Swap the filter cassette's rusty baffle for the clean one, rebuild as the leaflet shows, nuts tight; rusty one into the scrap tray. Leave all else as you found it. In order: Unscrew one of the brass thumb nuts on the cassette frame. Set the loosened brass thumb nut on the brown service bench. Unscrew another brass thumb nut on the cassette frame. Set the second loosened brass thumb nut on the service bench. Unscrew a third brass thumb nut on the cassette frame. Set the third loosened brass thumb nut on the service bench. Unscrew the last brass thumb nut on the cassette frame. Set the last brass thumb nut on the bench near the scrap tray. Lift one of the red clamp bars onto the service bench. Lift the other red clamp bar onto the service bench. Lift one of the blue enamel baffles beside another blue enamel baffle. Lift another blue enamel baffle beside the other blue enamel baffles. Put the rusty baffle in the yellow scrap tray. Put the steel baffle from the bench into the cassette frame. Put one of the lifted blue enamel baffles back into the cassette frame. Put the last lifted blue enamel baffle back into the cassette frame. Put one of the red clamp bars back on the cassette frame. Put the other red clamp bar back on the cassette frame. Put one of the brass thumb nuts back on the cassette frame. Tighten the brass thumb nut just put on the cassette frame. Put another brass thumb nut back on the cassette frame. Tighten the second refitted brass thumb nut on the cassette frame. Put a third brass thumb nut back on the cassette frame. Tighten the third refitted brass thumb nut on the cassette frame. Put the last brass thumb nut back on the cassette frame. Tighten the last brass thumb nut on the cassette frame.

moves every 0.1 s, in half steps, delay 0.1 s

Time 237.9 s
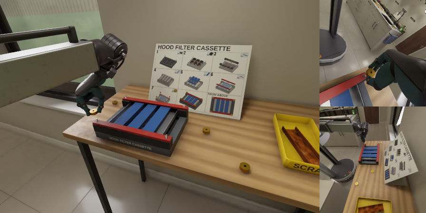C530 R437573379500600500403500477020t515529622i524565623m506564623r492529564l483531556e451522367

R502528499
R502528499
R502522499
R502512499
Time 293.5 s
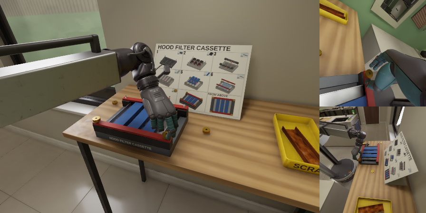C530 R501577352500600500553500415036t515522622i524573623m506573623r492531577l482532568e468527355

R527482522500454500500
R546492533500444500500
R569498548499424498500l500500501
R582500559499408498500
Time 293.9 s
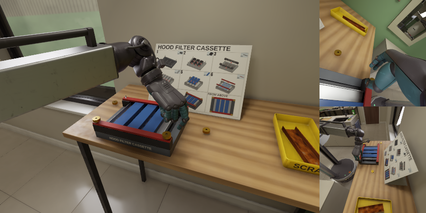C530 R508574356499600500578500437036t515522622i524573623m506573623r492531578l482532570e468523352

R590500565502400499500
R587500562502404499500
R576500552501416498500
R558508540503428497500
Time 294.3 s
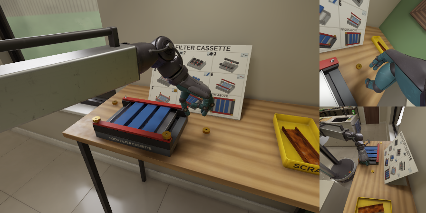C530 R527574369499600499600501504036t515522622i524573623m506573623r492531578l482532570e482523347

R541522528503436497500
R526538520502436499500
R513556511502436499500
R505562505502440499500
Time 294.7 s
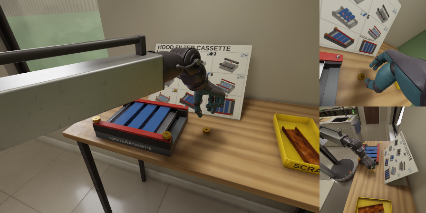C530 R537580376500600499581501559036t515522622i524573623m506573623r492531578l482532570e496527342

R502550499502454499500
R498534501502470501500
R498516501501486502500
hold
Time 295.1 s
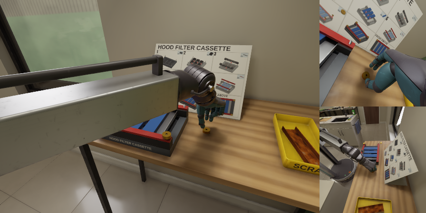C530 R537590376500600500559500580036t515522622i524573623m506573623r492531578l482532570e504536336

hold
R501512502
R505526503
R505532503
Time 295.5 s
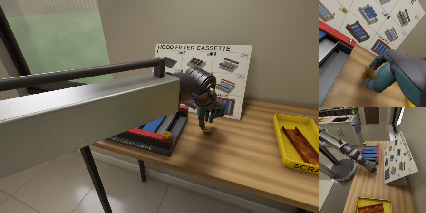C530 R538591376500600500559500581036t515522622i524573623m506573623r492531578l482532570e504538336

R502534501t500501500i500499500m500498500
R502530501t500504500i500496500m500494500
R501522502t500508500i500492500m500491500
R498510501t500510501i500490500m500495500
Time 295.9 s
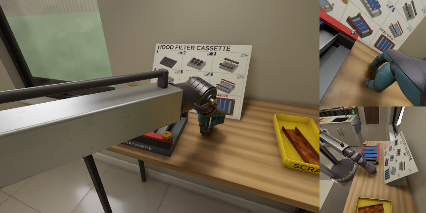C530 R539599376500600500559500581031t515524622i524571623m506569623r492531578l482532570e506544337

R498502501t500503500i500496500m500495500
Rt500504500i500496500
Rt501503498i500497499m500497499
Rt501509497i499495499m500497498r500499497l501500498
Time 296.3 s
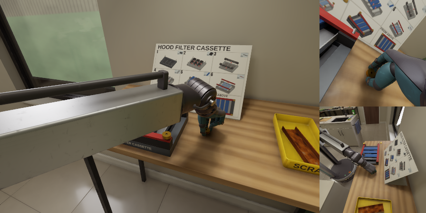C530 R539599376500600500559500581022t515527622i524565623m506564623r492531578l482532570e506545337

Rt502513496i499494499m500495498r500499496l501499496
R499500502r500499496l502499496
R499486502r500499496l502499496
R498466499t501510498r500499496l502500496
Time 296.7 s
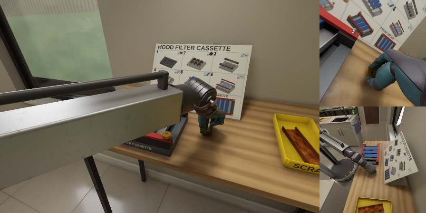C530 R539599376500600500559500581020t515529621i524564623m506563623r492530575l483531566e506545337

R492442484t501508498i499495499m500497499r500499496l501499496
R485426467r500499496l501499496
R479410452t501509497r500499496l500499497
R477404446t501511497m500496499r500499496
